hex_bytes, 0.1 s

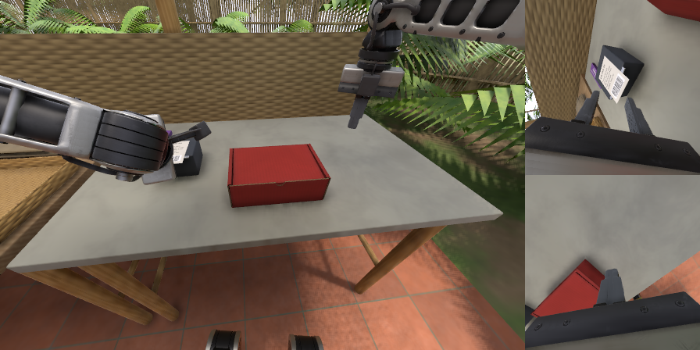R 229 192 419, 1 100 0, 91 0 -40, 0. L -225 225 332, -36 57 74, 16 82 -55, 46. Base. Head 3 41. Camera 1135, 0 66 75, 100 0 0

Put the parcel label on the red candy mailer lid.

800800800800800800FFF7DF83281F83F83682B944800800800800800
